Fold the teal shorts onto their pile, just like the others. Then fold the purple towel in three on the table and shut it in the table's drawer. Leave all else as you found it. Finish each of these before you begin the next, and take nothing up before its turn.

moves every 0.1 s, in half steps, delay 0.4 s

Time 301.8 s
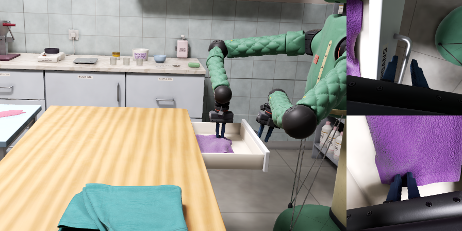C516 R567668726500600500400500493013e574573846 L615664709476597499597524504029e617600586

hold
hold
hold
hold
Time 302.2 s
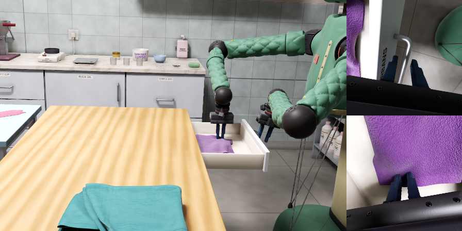C516 R567669726500600500400500494013e574574845 L615664709476597499597524504029e617600586

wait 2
R503490503
R505474504
R505462504
R503450505e499474507
R499440510e499464510
R500438516
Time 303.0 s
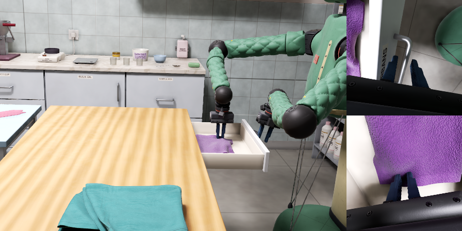C516 R567668727500600500400500494013e574574846 L615664709476597499597524504029e617600586

R500438518
R499438523500500500519
R497440529
R499442536500500500540
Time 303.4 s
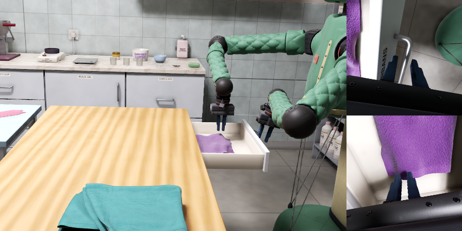C516 R567657728500600500400500493013e574567848 L615664709476597499597524504029e617600586

R499446538500500500540e516468534
R498448543500500500540
R497456544500500500531
R497460547500500500525
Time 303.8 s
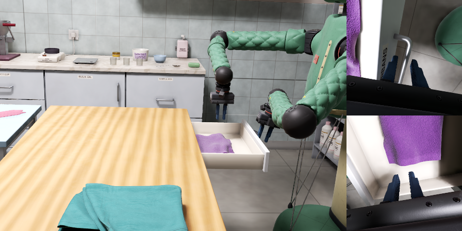C516 R567644733500600500400500493032e576560854 L615664709476597499597524504029e617600586

R498464546
R496470541500500500503
R498476537
R498482530
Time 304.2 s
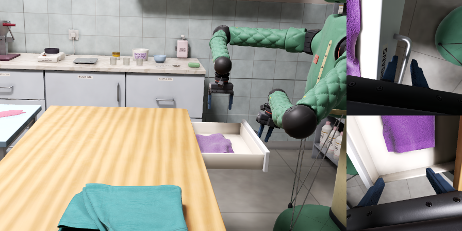C516 R566634742500600500400500493102e581553863 L615664709476597499597524504029e617600586

R501488517
hold
R500498500
hold
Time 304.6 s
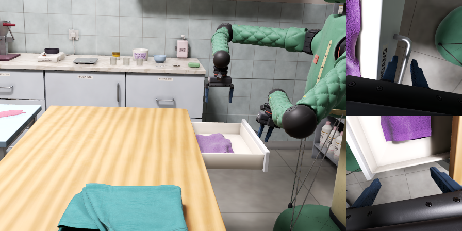C516 R565629751500600500400500493110e586550872 L615664709476597499597524504029e617600585

hold
hold
hold
R504498498
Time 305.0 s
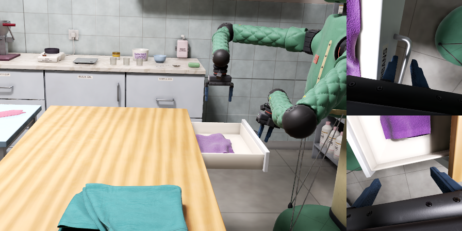C516 R565628753500600500400500493110e588550874 L615664709476597499597524504029e617600586

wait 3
L501504498499500504500
L500508494499500507500
L498512493499500510500
L496514492500500513500
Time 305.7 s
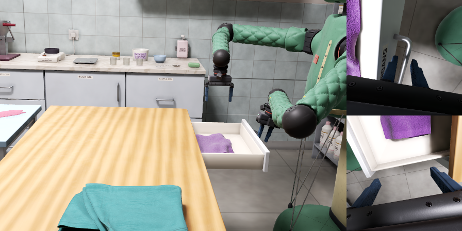C516 R565628752500600500400500493110e588550874 L615664709476597499597524504029e617600586

L496518492500500516500
L498518490500500516500
L499516492498500514500
L498514493498500514500
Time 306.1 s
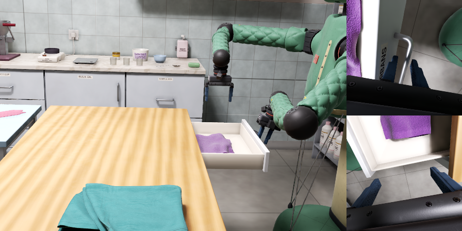C516 R565628752500600500400500493110e588550874 L614666708470595499595530504029e618601585

L500512494500500513500
L500508494499500510500
L500504497
hold
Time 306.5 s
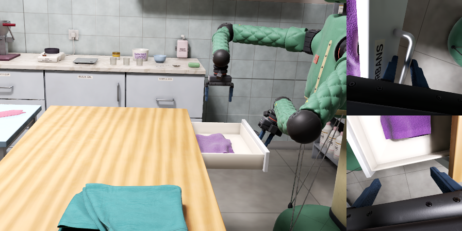C516 R565628752500600500400500493110e588550874 L613670706460592498591540504029e621604584

hold
L503498500500500500471
hold
hold
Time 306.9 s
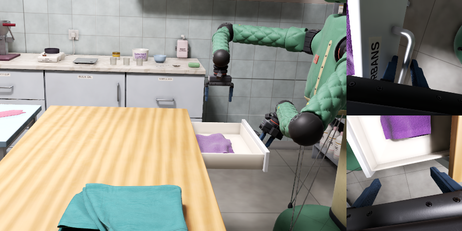C516 R565628752500600500400500493110e588550874 L613672705455589498589545504029e623606583

hold
hold
L502498501500502500500
hold
hold
